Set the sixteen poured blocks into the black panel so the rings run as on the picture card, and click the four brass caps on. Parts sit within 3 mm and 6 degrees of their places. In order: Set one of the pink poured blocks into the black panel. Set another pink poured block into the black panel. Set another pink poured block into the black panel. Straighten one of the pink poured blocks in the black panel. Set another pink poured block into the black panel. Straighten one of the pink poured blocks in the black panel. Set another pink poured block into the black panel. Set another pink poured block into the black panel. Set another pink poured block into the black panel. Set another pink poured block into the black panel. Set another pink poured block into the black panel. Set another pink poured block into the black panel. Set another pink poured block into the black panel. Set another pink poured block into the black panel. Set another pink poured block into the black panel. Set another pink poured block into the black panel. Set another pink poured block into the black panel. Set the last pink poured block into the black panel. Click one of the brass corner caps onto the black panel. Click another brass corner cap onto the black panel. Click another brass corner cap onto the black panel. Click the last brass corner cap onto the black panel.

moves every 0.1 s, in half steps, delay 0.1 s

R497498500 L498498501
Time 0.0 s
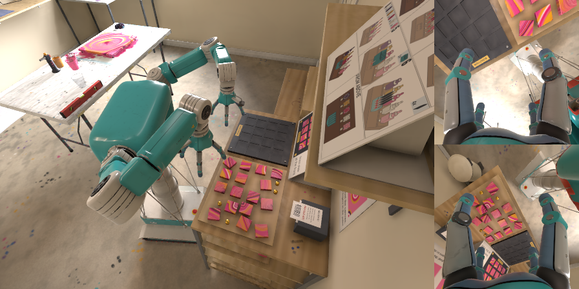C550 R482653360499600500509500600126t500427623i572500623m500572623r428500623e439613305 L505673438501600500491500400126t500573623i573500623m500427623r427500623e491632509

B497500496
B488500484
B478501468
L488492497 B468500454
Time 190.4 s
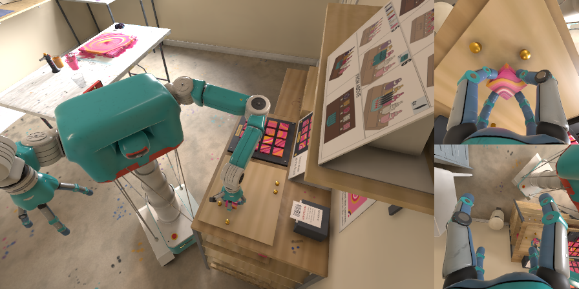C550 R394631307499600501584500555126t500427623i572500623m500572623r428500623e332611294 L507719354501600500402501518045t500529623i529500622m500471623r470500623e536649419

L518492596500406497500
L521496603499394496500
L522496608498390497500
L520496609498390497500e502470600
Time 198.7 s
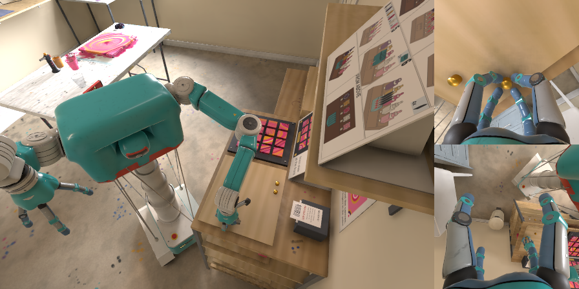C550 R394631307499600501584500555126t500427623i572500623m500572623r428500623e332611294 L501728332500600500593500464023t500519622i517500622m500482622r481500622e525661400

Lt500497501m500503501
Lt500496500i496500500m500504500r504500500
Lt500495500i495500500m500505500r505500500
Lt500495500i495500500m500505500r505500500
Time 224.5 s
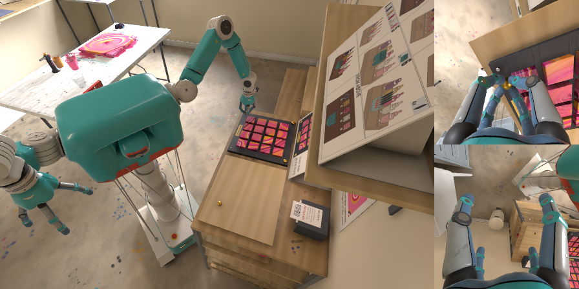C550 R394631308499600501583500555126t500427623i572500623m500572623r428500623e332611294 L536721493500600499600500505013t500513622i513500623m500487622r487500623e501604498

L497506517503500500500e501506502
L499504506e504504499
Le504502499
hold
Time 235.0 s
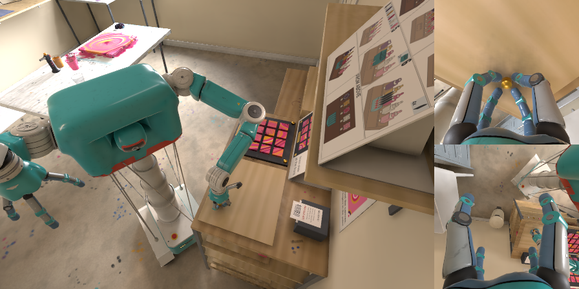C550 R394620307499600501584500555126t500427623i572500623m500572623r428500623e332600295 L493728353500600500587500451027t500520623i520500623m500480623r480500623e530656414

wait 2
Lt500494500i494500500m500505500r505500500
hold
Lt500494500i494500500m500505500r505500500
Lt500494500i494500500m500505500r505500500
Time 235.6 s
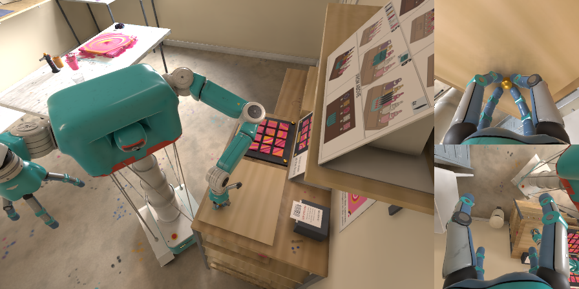C550 R394620307499600501584500555126t500427623i572500623m500572623r428500623e332600295 L493728353500600500587500451020t500516624i517500624m500483623r483500623e530656414

Lt500494500i494500500m500505500r505500500
Lt500498499i498500499m500501500r502500500
Lt500492495i489500493m500511494r510500494
Lt500486491i480500487m500520488r519500488
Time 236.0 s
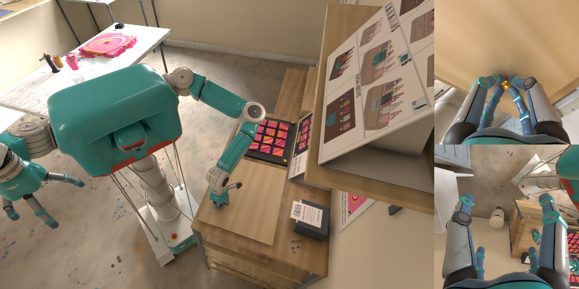C550 R394620307499600501584500555126t500427623i572500623m500572623r428500623e332600295 L493727353500600500587500451015t500513625i514500625m500485624r485500624e530656414

Lt500482489i475500483m500525483r524500484
Li476500484m500524484
L501492502i476500485r522500486
L500482500m500523485
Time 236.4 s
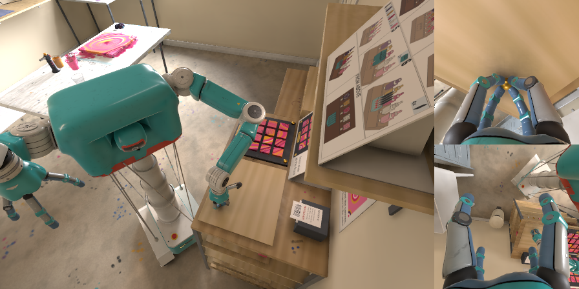C550 R394620307499600501584500555126t500427623i572500623m500572623r428500623e332600295 L493728353500600500587500451012t500512623i512500623m500487623r487500622e530656414

L501472504
L501464512
L505466531
L511474559
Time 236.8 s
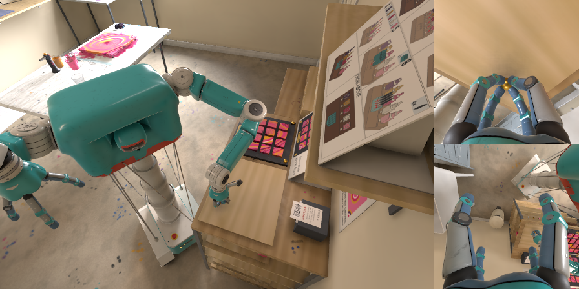C550 R394620307499600501584500555126t500427623i572500623m500572623r428500623e332600295 L493722355500600499587500451012t500512623i512500623m500487623r487500622e532653417

L518484589
L523492612
L525496625
L526498630
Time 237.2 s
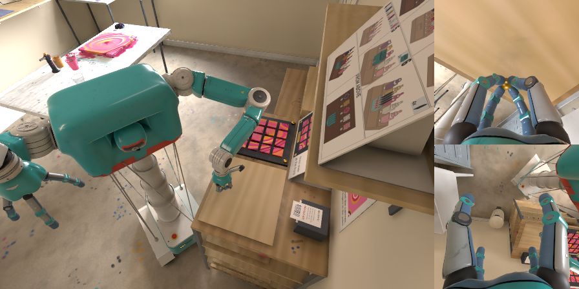C550 R394620307499600501584500555126t500427623i572500623m500572623r428500623e332600295 L497719372500600499587500452012t500512623i512500623m500487623r487500622e537649431

L525498628e504446616
L526496630503500500500
L526498627
L526500627
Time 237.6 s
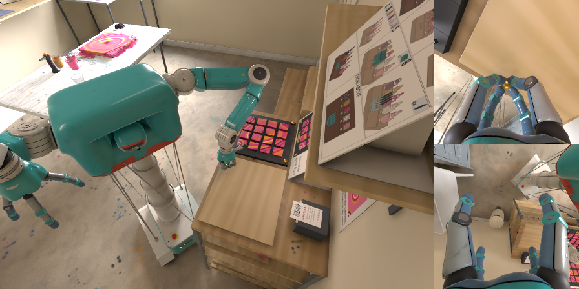C550 R394620307499600501584500555126t500427623i572500623m500572623r428500623e332600295 L504719404500600500588500452012t500512623i512500623m500487623r487500622e537634464

L524500617502502499500
L520502602
L515506571
L508506541
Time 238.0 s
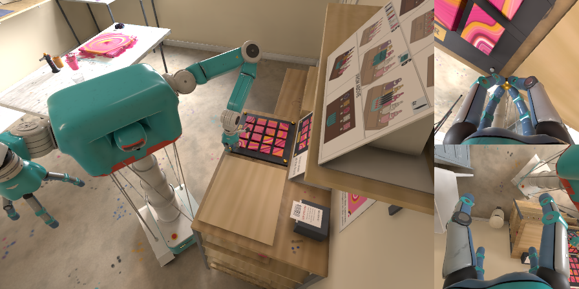C550 R394620308499600501584500555126t500427623i572500623m500572623r428500623e332600295 L509720426500600500587500451012t500512623i512500623m500487623r487500622e531622478

L503506518
L502504506
L500502500
hold
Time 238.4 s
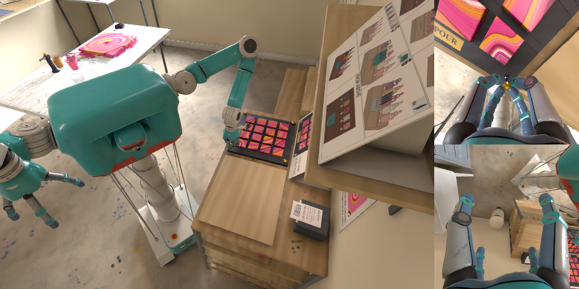C550 R394620307499600501584500555126t500427623i572500623m500572623r428500623e332600295 L510722431500600501587500451012t500512623i512500623m500487623r487500622e529619481

hold
hold
hold
hold
L500502500
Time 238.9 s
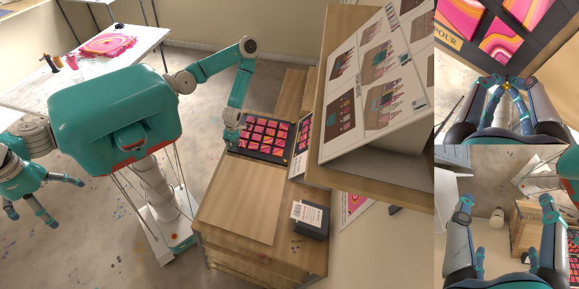C550 R394620308499600501584500555126t500427623i572500623m500572623r428500623e332600295 L510722431500600501587500451012t500512623i512500623m500487623r487500622e529620481

L500508500
L500510503
L500510503
L500510500
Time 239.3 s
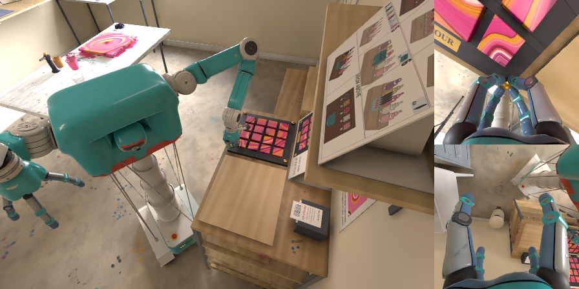C550 R394620308499600501584500555126t500427623i572500623m500572623r428500623e332600295 L510725431500600501587500451012t500512623i512500623m500487623r487500622e530621480

L500510500
L498508501
L500508500
L500510500
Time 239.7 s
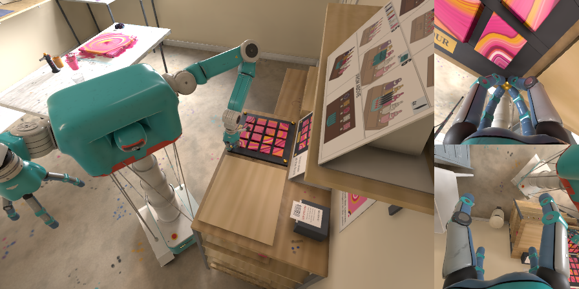C550 R394620308499600501584500555126t500427623i572500623m500572623r428500623e332600295 L510727431500600501587500451012t500512623i512500623m500487622r487500622e530623480

L501512502
L501510502
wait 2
L501502502
L500498500
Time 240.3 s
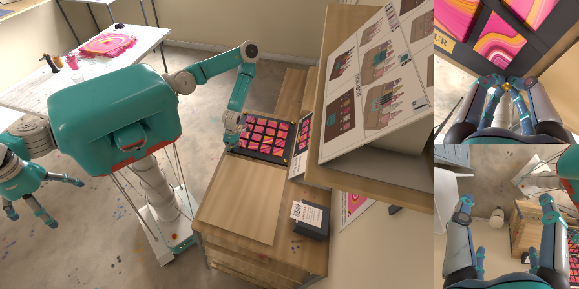C550 R394620308499600501584500555126t500427623i572500623m500572623r428500623e332600295 L510727431500600500587500451012t500512623i512500623m500487622r487500622e530624480

L500496500
L500492500
hold
hold
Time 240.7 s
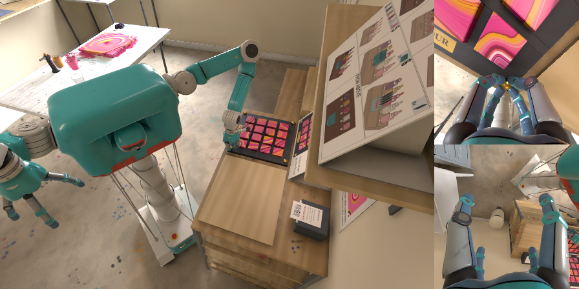C550 R394620308499600501584500555126t500427623i572500623m500572623r428500623e332600295 L510727431500600501587500451012t500512623i512500623m500487623r487500622e530623480

hold
Lt500491496i488500494m500513494r512500494
Lt500501500i499500500m500501500r501500500
Lt500501500i501500500m500499500r499500500
Lt500502499i502500499m500498499r498500499
Lt500503499i503500499m500497499r497500499
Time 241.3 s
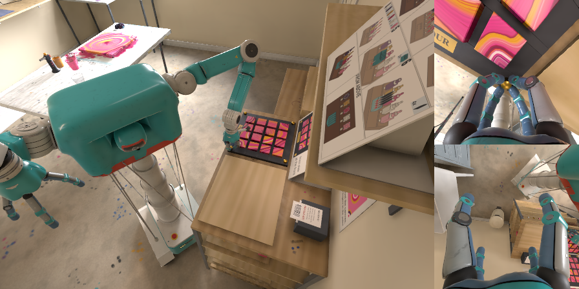C550 R394620308499600501584500555126t500427623i572500623m500572623r428500623e332600295 L510726431500600501587500451017t500514623i515500624m500484623r485500623e530623480

Lt500506500i506500500m500495500r494500500
Li505500500m500495500
Lm500498500r497500501
hold
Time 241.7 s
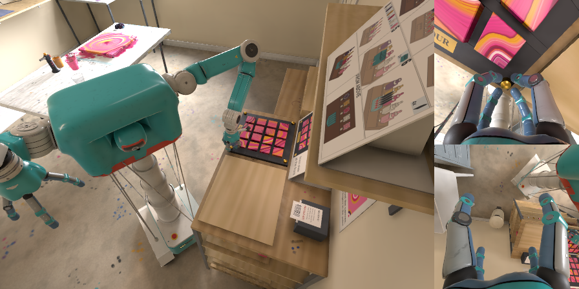C550 R394620308499600501584500555126t500427623i572500623m500572623r428500623e332600295 L510726431500600501587500451027t500520623i520500623m500480623r480500623e530623480

hold
L500492503
L498480501
L500474500
L503476500
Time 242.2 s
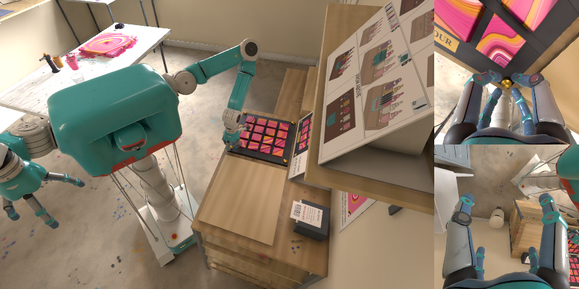C550 R394620308499600501584500555126t500427623i572500623m500572623r428500623e332600295 L510723431500600501587500451027t500520623i520500623m500480623r480500623e529620481

L503480500
L503480498
L503478498
L504478499e491492514
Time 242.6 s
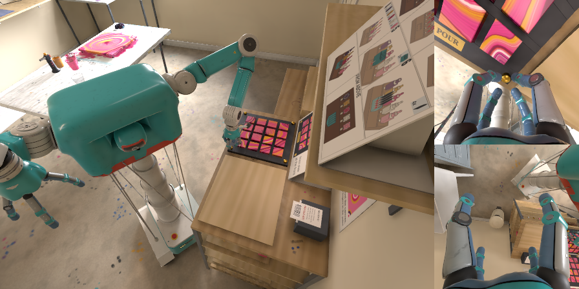C550 R394620308499600501584500555126t500427623i572500623m500572623r428500623e332600295 L511720431500600501587500451027t500520623i520500623m500480623r480500623e528618481

L503478500e489494515
L510462500e486470508
L521438492e479432495
L527426485e474414485
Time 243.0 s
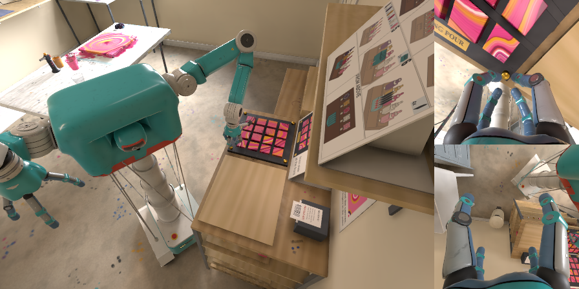C550 R394620308499600501584500555126t500427623i572500623m500572623r428500623e332600295 L513713430500600500587500451027t500520623i520500623m500480623r480500623e525610483

L527426485e470412480
L525438487e472434486
L518458494e478460494
L510476497498500501500
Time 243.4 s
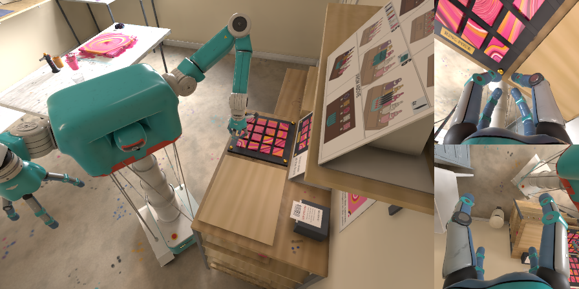C550 R394620307499600501584500555126t500427623i572500623m500572623r428500623e332600295 L518699428500600501587500451027t500520623i520500623m500480623r480500623e519595480

L504490499
hold
hold
hold
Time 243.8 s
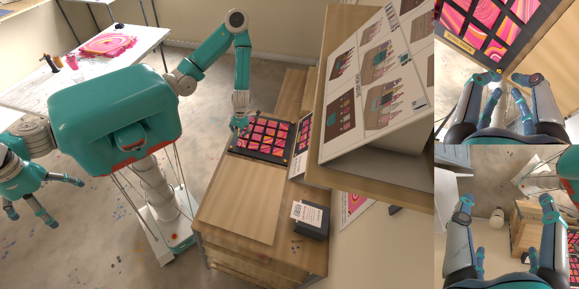C550 R394620307499600501584500555126t500427623i572500623m500572623r428500623e332600295 L519697427500600500587500451027t500520623i520500623m500480623r480500623e518594480

hold
hold
hold
hold
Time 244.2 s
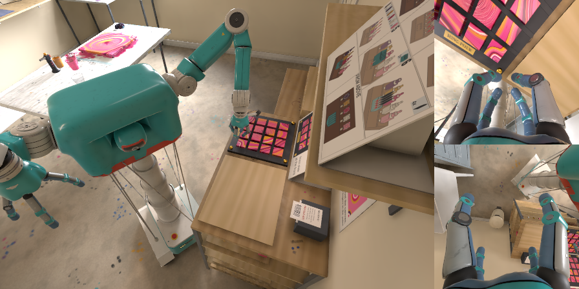C550 R394620308499600501584500555126t500427623i572500623m500572623r428500623e332600295 L519697427500600500587500451027t500520623i520500623m500480623r480500623e518594480

hold
hold
hold
hold
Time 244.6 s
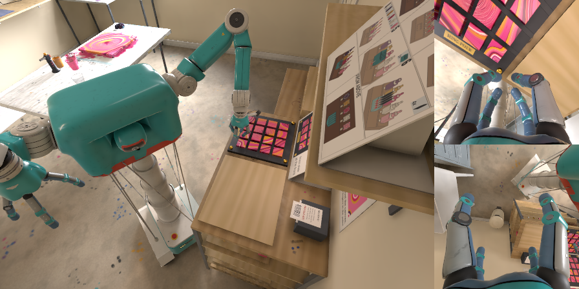C550 R394620308499600501584500555126t500427623i572500623m500572623r428500623e332600295 L519697427500600500587500451027t500520623i520500623m500480623r480500623e518594480

done
